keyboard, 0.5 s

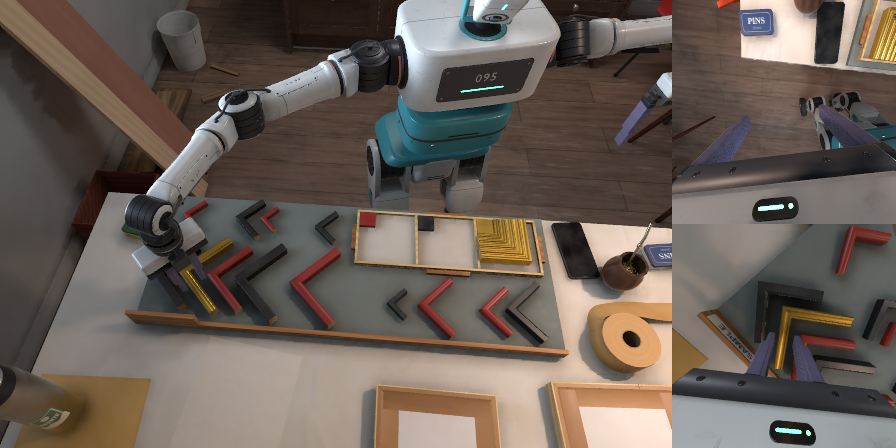R -325 904 418, 0 100 0, 76 0 65, 34. L 706 764 705, 0 100 0, -99 0 -17, 128. Base. Camera 975, -1 85 53, 100 1 0

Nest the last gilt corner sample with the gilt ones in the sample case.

R> a1 f20 s1
